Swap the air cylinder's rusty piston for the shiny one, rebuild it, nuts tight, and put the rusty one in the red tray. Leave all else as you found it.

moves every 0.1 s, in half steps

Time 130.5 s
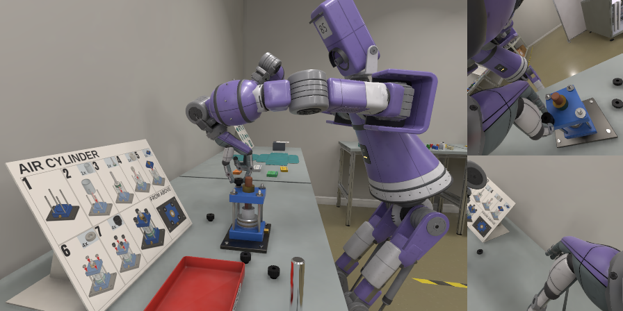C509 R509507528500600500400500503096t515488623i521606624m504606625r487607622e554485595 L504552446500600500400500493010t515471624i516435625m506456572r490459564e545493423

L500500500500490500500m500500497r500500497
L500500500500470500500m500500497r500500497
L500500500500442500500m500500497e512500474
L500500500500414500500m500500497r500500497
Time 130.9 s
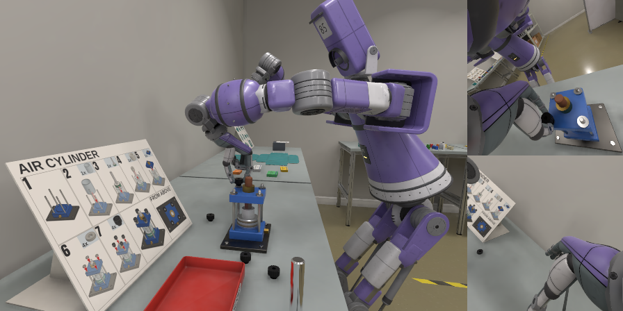C509 R509507528500600500400500503096t515488623i521606624m504606625r487607622e554485595 L504552446500600500404500470010t515471624i516436625m506456569r490459561e546493420

L499500498501394502500
L499500498501388502500m500500497r500499497e553498418
L500500500503390500500
L500500500503386500500m500500497r500499498e578492416
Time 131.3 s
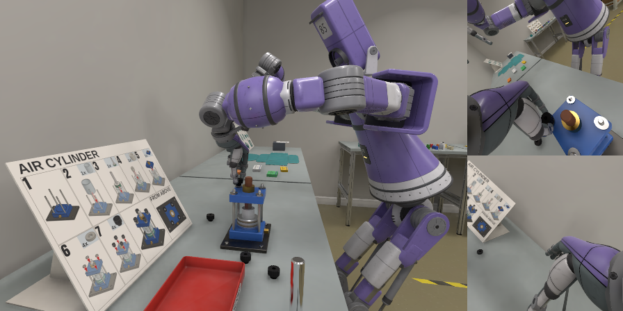C509 R509507528500600500400500503096t515488623i521606624m504606625r487607622e554485595 L504552446500600499466499406010t515471624i516436625m507456565r490458557e557493404

L499500498501386502500
L499500498501390502500t502491498m500499498r499499499
L499500498501396502500e573488449
L500500500501410502500
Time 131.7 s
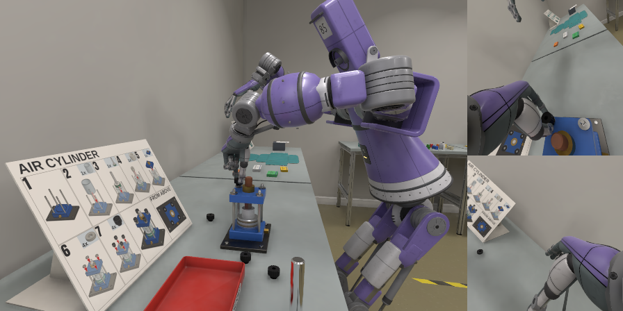C509 R509507528500600500400500503096t515488623i521606624m504606625r487607622e554485595 L504552446500600499544499410010t515470624i516436625m507455563r489457556e574491390

L500500500501418502500
L500500500501424502500e529482485
L501500502501428502500
Re502498499 L501500502500428500500e509512495
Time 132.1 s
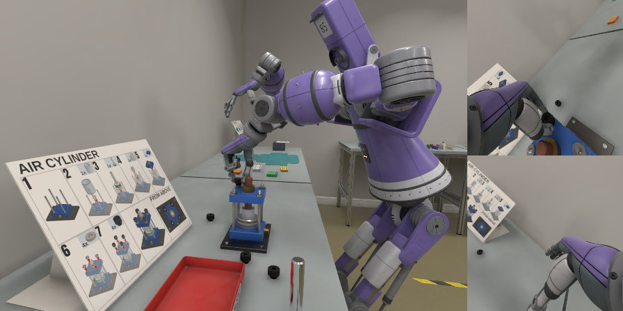C509 R509507527500600500400500503096t515488623i521606624m504606625r487607622e554484595 L504552446500600500585500448010t514471624i516437625m507455563r489457556e580487387

L501500502500426500500t503490498
L500500500500416500500
L500500500500412500500
L500500500500404500500
